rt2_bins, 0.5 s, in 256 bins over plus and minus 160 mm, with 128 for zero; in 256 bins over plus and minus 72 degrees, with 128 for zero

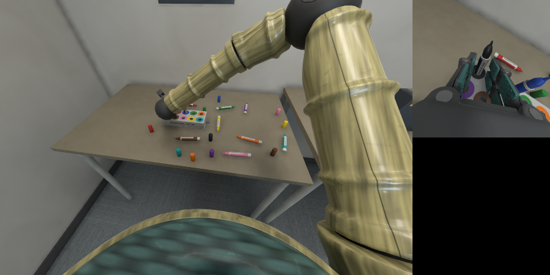R 743 308 85, 80 32 -51, 38 -93 0, 30. Base. Camera 130 11 518, 68 10 -72, 14 -99 0

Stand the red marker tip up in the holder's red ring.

0 120 121 169 143 143 122 187 128 128 128
